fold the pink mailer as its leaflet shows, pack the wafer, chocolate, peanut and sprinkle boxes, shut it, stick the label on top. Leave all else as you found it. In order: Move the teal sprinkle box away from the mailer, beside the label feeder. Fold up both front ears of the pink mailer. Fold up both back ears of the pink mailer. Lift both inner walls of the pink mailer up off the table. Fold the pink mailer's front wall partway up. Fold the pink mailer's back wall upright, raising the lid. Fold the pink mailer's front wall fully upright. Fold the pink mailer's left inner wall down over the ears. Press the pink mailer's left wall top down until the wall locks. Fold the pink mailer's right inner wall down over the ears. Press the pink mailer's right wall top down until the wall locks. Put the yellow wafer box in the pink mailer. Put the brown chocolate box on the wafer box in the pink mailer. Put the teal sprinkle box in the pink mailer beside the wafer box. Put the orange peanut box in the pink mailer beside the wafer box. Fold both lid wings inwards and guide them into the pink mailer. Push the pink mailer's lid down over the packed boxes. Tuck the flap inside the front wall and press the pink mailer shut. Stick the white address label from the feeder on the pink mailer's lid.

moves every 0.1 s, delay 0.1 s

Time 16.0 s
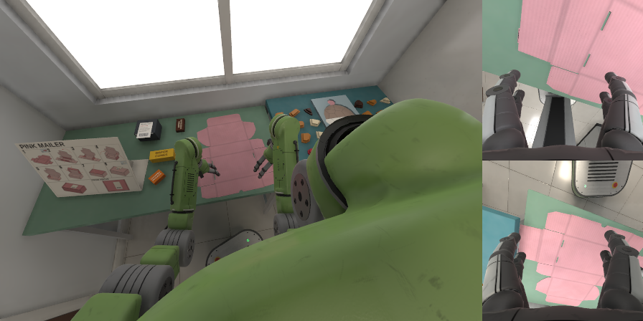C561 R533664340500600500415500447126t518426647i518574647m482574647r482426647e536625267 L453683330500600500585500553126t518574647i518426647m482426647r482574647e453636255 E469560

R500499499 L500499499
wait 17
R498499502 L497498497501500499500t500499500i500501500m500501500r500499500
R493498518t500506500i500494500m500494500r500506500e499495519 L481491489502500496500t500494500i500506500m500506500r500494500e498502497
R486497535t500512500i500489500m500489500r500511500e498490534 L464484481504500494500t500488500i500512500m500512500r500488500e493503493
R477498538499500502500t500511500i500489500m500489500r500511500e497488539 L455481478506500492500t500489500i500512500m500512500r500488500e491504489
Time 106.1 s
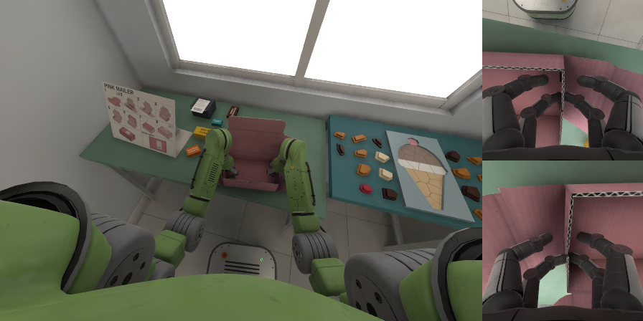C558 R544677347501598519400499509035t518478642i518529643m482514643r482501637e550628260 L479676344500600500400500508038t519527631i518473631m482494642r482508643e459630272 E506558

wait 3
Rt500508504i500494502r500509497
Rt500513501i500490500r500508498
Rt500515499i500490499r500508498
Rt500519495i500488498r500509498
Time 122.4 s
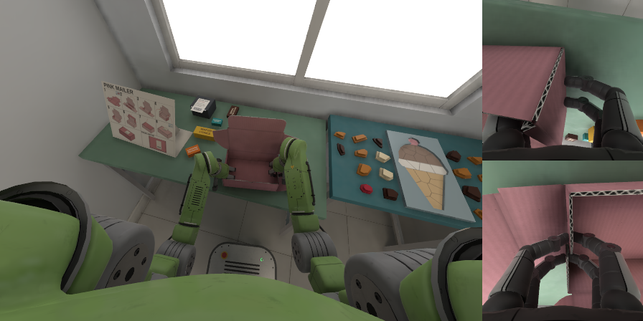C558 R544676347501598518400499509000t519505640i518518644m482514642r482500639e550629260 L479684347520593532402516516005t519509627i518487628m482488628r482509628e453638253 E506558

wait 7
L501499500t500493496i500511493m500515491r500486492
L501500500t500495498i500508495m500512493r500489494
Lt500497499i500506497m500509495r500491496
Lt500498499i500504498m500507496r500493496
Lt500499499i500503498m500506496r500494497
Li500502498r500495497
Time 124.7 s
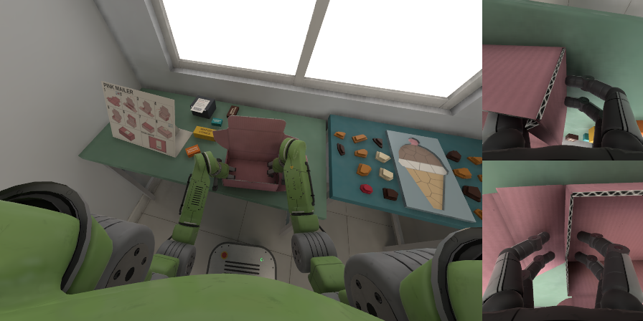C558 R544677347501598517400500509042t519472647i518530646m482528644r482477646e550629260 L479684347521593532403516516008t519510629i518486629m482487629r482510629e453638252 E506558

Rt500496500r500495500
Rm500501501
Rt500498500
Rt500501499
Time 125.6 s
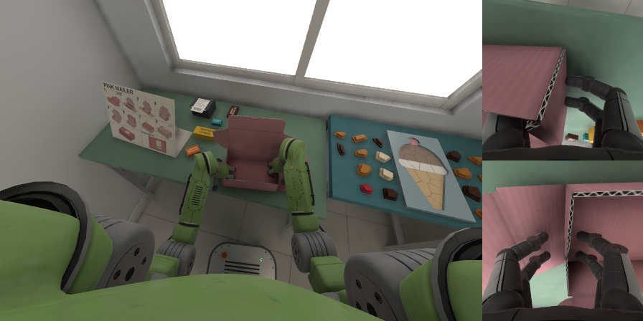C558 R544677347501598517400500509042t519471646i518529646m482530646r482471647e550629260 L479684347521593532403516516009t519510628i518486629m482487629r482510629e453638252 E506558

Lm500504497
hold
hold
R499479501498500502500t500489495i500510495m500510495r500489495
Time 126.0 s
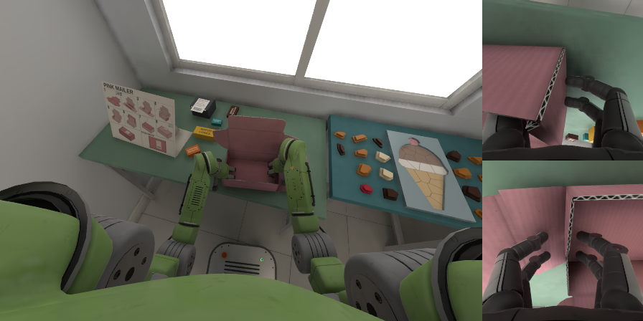C558 R544677346501598517400500509043t519471647i518529646m482530646r482471647e550629260 L479684347521593532403516516009t519510628i518486629m482487629r482510629e453638252 E506558

R497460504497499504500t500490493i500509493m500509493r500490493
R487460510498496505500t500493493m500507493r500492493
R476471514499492507500t500501493i500501493m500501493r500499493
R466479518500489508500i500497493m500497493r500503493
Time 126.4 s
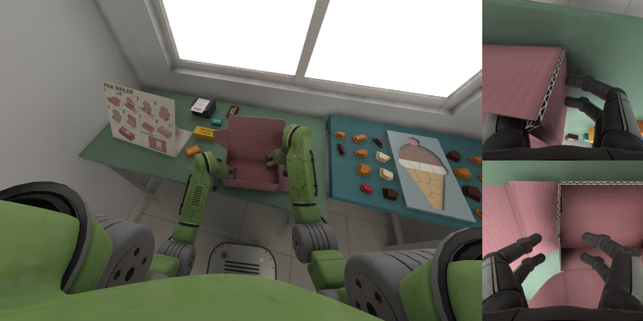C558 R540663349495599514400494505060t518462640i518537640m482537639r482462640e549624265 L479684348521593532403516516009t519510628i518486629m482487629r482510629e453638253 E506558

R461485519501488508500t500502496i500496493m500496493r500504493 Li500500499
R457490518501489508500t500501498i500496495m500496495r500504495
R456492517501491507500t500502498i500496497m500496497r500505497
R454495515501494505500t500503496i500496498m500496498r500505498 Li500501500
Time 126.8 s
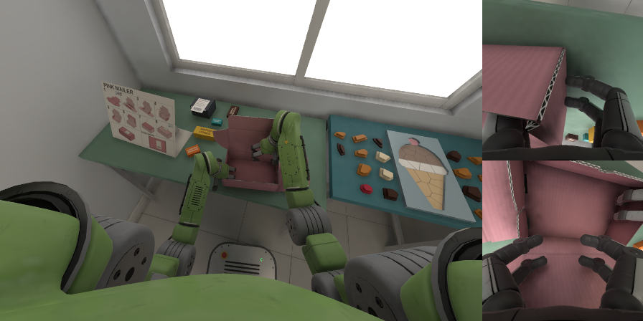C558 R522658357481597512402483488052t518465635i518532632m482532632r482467632e546620276 L479684347521593532403516516009t519510628i518485628m482487629r482510629e453638252 E506558

R453498513501497503500t500504496i500496499m500496499
R452501511t500504497i500495500m500495500r500505500
R452502510t500504499i500495500m500495500r500505500 Li500502499m500504498r500497498
R453503509t500503500i500495500m500495500r500505500
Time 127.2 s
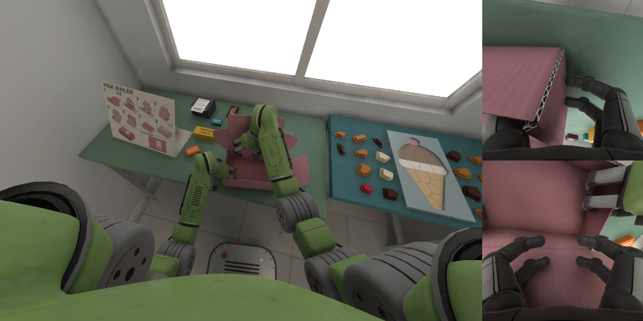C558 R501657362478597512403480484042t518469631i518527631m482527630r482473631e539618284 L479684347521593532403516516009t519510628i518485629m482487629r482510629e453638252 E506558

R456506508t500504500i500495500m500495500r500505500
R464512506t500505500i500495500m500495500r500505500 Lr500496498
R473517504t500505500i500495500m500495500r500505500 Lm500503498
R486512501501499501500t500504500i500495500m500495500r500505500
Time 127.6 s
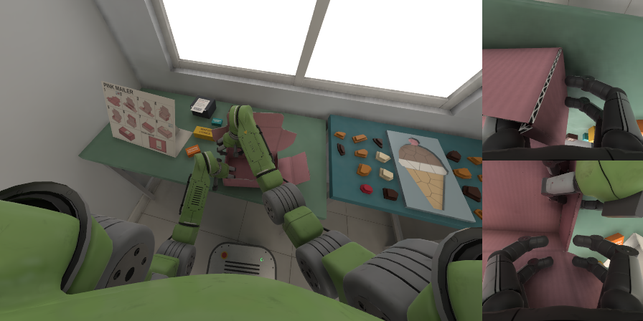C558 R483662365478597512403480485031t518474631i518521631m482521630r482478631e530616289 L479684348521593532403516516009t519510628i518485628m482487629r482511629e454638252 E506558

R496503500t500504500i500495500m500495500r500505500
Rt500504500i500495500m500495500r500505500
Rt500504500i500495500m500495500r500505500
Rt500505500i500495500m500495500r500505500
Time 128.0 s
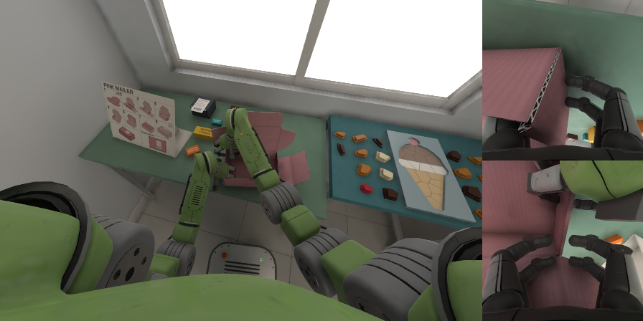C558 R480664366477597512403479484020t518479631i518516631m482516630r482483631e528616290 L479684348521593532403516515009t519510628i518485628m482488629r482511629e453638253 E506558

Rt500505500i500495500m500495500r500506500
Rt500505500i500495500m500495500r500506500
Rt500504500i500495500m500495500r500506499
Rt500505500i500495500m500495500r500506499
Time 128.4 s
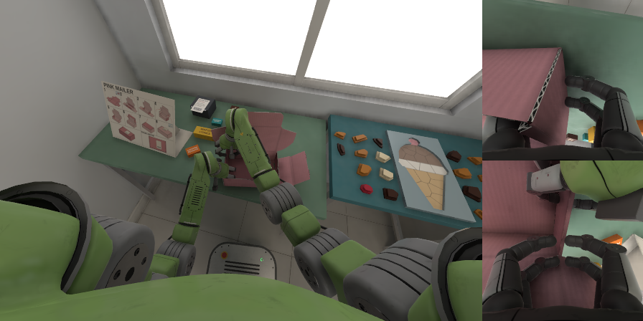C558 R481664366477597512403479484009t518485631i518510631m482510630r482488631e528616289 L479684348521593532403516515009t519510628i518485629m482487629r482511629e453638252 E506558

Rt500505500i500495500m500495500r500506500
Rt500505500i500496500r500505500
Rt500505500r500504500
Rt500505500
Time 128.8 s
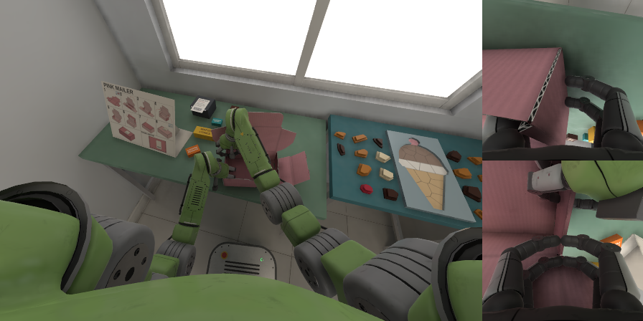C558 R481664366477597512404479484000t518491631i518505631m482506631r482493632e528616289 L479684347521593532403516515009t519510628i518485629m482487629r482511629e453638252 E506558

Rt500501499i500497499m500497499r500504498
R500501499t500502497i500495497m500495497r500506496
R498505498500496500500t500502498m500494497r500506497
R496509497500493500500t500503498
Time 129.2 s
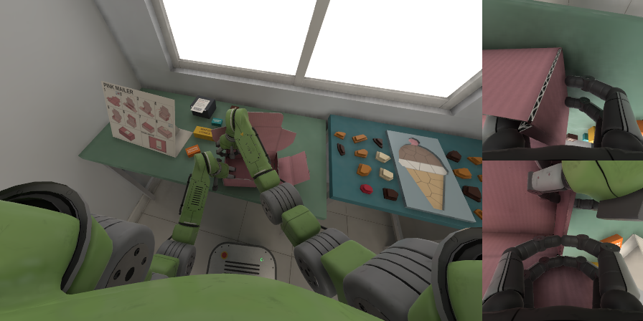C558 R481664366477597512404479483000t518492631i518505631m482506631r482494631e528616289 L479684347521593532403516515009t519510628i518485629m482487629r482511629e453638252 E506558

R497511497500495500500
R499511498
R501514499t500502498i500497499m500496497r500505497
R502518499499499500500t500502499i500498500
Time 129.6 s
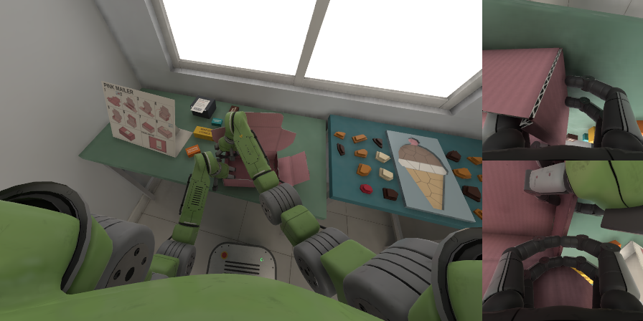C558 R479667365476596512405479478000t518492630i518504628m482506631r482494631e528617290 L479684348521593532403516516009t519510628i518485629m482488629r482511629e453638253 E506558

R502521499t500507497i500490496m500487492r500513492
R502525499t500512493i500481490m500479485r500521485
R502527499t500515491i500476487m500475481r500525482
R503529498i500476488
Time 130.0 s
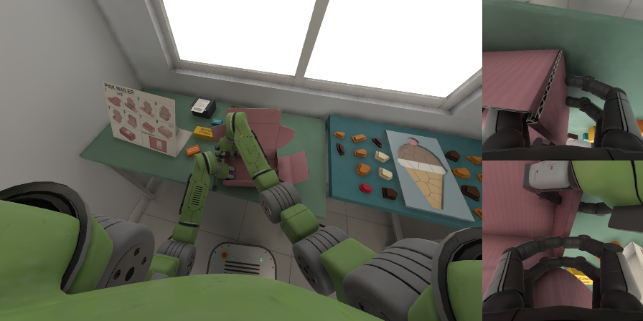C558 R479669367475596511405478477000t518494627i518506626m482505630r482494629e528617292 L479684349521592532403516516009t519510628i518485629m482488628r482512630e453638254 E506558

R503527498t500514493m500476482r500524483
R502523498
R501513499
R501504499
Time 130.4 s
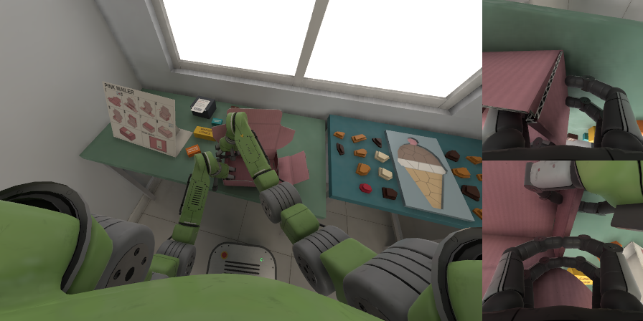C558 R479668367475596511405478477000t518495627i518506626m482505630r482495629e528617292 L479684348521592532403516516009t519510628i518485628m482488628r482512629e453638254 E506558

R500503499r500524482
Rt500511493i500479487m500479484r500522484
Rt500507495i500485491m500484489r500516489
Rt500503498i500491496m500490494r500510494
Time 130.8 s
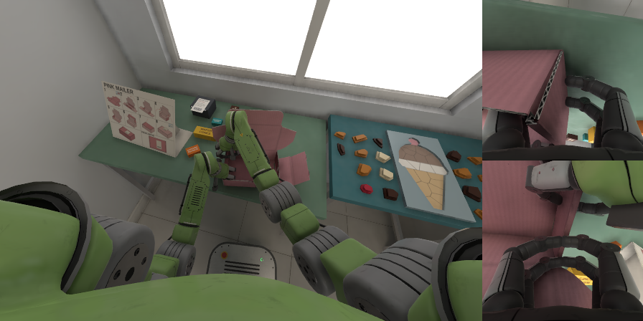C558 R479667366476597510405479477000t518495628i518504628m482505630r482495630e528616291 L479684347521593532403516516009t519510628i518485628m482488628r482512629e453638253 E506558

Rt500499501i500498500m500497498r500503498
R501509497t500498501i500500501m500499499r500501499
R502513497m500499498
R502517497t500499500
R502521497
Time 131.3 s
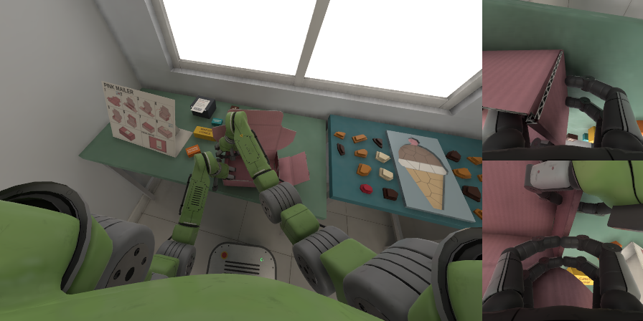C558 R479668366476596511405479477000t518491629i518504626m482506631r482494630e528617291 L479684348521592532403516516009t519510628i518485628m482488628r482512629e453638253 E506558

R502524497r500501500
R502528497t500503499i500497503m500496497r500504499
R503528497t500509495i500488499m500487491r500512494
R503528497t500515490i500481494m500480484r500520488
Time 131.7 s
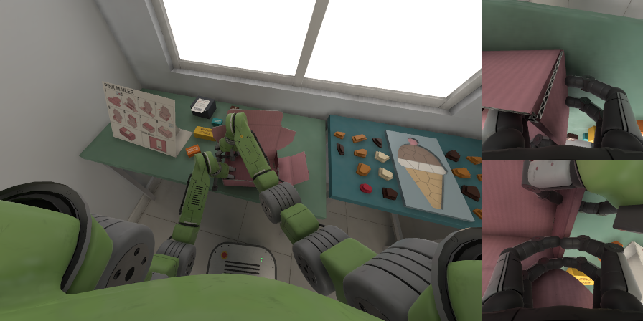C558 R479669367475596512405478477000t518491629i518505623m482506629r482493626e528617292 L479684349521592532403516516008t519510628i518486628m482488628r482512630e453638254 E506558

R503524496i500479493m500479483r500521487
R502518496t500515490m500478484r500522488
R501509496
R501500496t500516489i500481495m500477485
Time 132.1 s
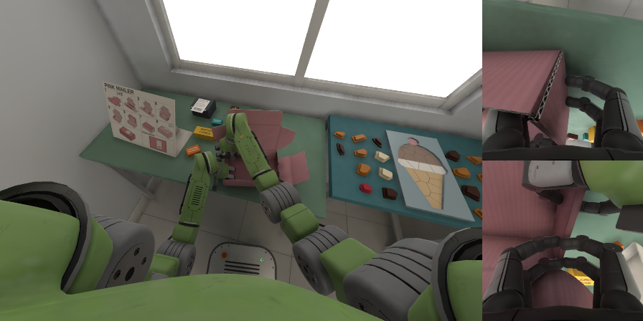C558 R479670367476596511405479477000t519492630i518502621m482506628r482494626e528617292 L479684348521592532403516516008t519510628i518486628m482488628r482512629e453638254 E506558

R501498496t500517487m500476484r500522487
R500499497i500491499r500523485
Ri500493501
Rm500477483
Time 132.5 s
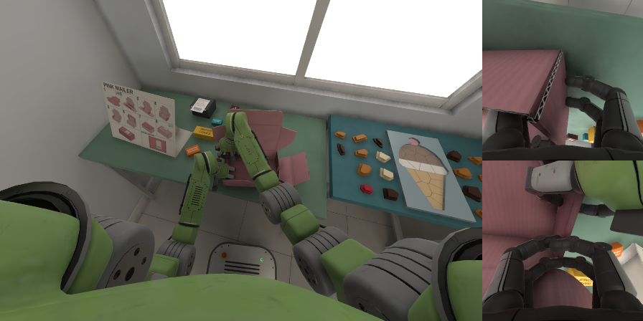C558 R480669365476597511405479477000t519493631i518492618m482505629r482495629e528617290 L479684347521593532403517516009t519510628i518485628m482488628r482512629e453638252 E506558

Rr500523483
Ri500494502m500479484r500521485
Rt500512491i500498505m500484489r500516490
Rt500508494i500503508m500490494r500510494
Rt500504496i500508510m500497498r500503498
Rt499503497i500509511m500499499r500501500
Rm500499499r500501500
R501499499r500501500
R503488498t500500497i500513510m500503499r500495501
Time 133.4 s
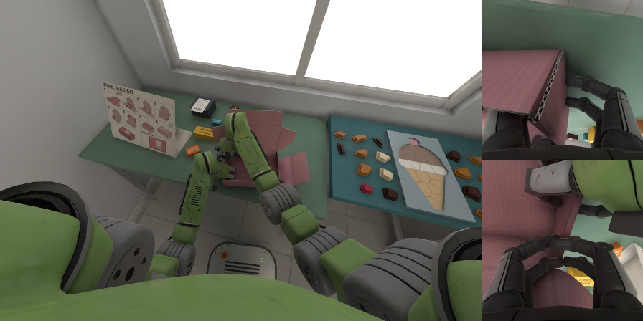C558 R479669365476597510405479477000t518491634i518493620m482507631r482495629e528617290 L479684347521592532403516516009t519510628i518485628m482488628r482512629e453638252 E506558

R507476498500501500500t500491497i500523511m500513500r500485502
R520474495501502500500t500485497i500528510m500520500r500478501e509494495 Le500501501
R534480490500503499500t500487498m500518501
R542484487500504499500i500515502m500511500r500489500
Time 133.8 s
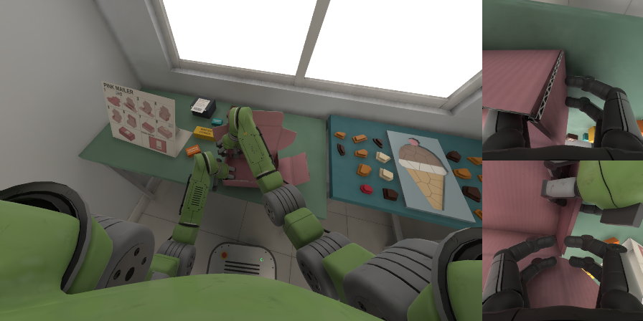C558 R486661363477597511404479479018t518480631i518514629m482521631r482479631e530616288 L480685347521592532403517516008t519510628i518486628m482488628r482511629e454639252 E506558

R546486487500504499500m500504500r500497500
R547487487500505499500
R547488487500505499500t500500499m500499500r500501500
R547489488499504500500
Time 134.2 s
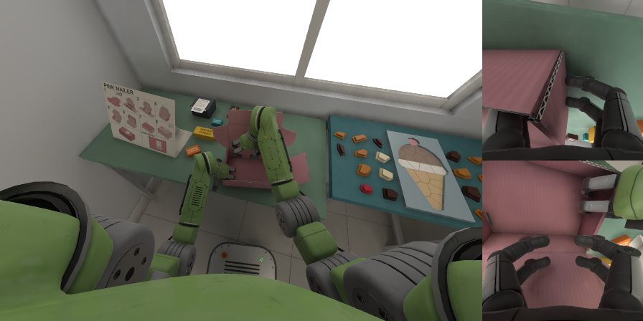C558 R505654359478597514403480486034t518475631i518524630m482527631r482473631e539618281 L479685347521593532403516516008t519510628i518486628m482488628r482512629e453639252 E506558

R548490489499503500500r500501500
R549493489500503501500m500499500
R549495489500503501500r500501500
R549497490499502502500m500499500r500501500
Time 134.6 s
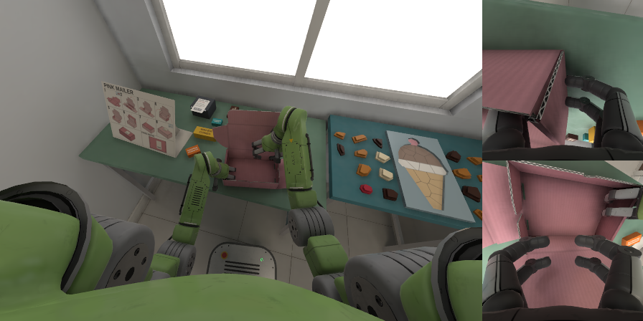C558 R526651355477596515403478490034t518475630i518525631m482526631r482474631e547619275 L479685347521593532403516516008t519510628i518486628m482488628r482511629e453639252 E506558

R550498491499502502500m500499500
R550499491500502503500
R550499491500502503500
R549499491500502503500
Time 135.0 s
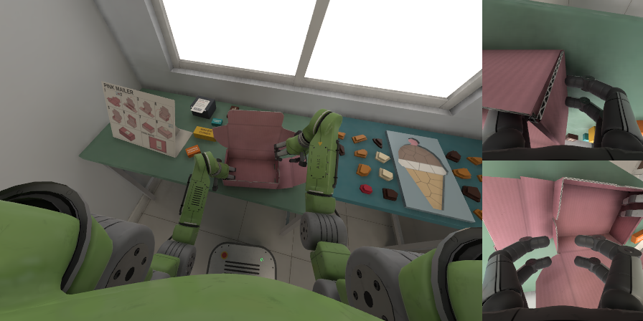C558 R548650351473595515404474493034t518475630i518525631m482525631r482474631e554619271 L479685347521593532403516516008t519510628i518486628m482488628r482511629e453639252 E506558

R549499491500501503500
R549499491500501503500e516490499 Le500501501
R549499491500502502500
R548500491500502502500
